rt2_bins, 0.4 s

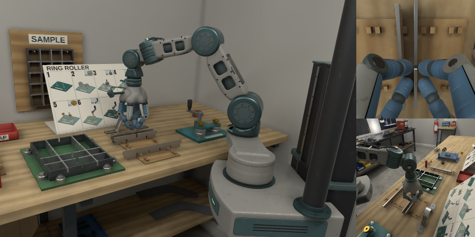R 454 -318 67, 0 0 -100, -15 -99 0, 18, tips 0 -19 158, 18 0 157, 0 18 157, -18 0 157. Base. Camera 314 793 440, -3 -96 -29, -100 2 6

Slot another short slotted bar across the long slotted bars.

0 129 127 115 140 136 128 226 128 128 128 128 128 128 128 128 128 128 128 128 128 128 128
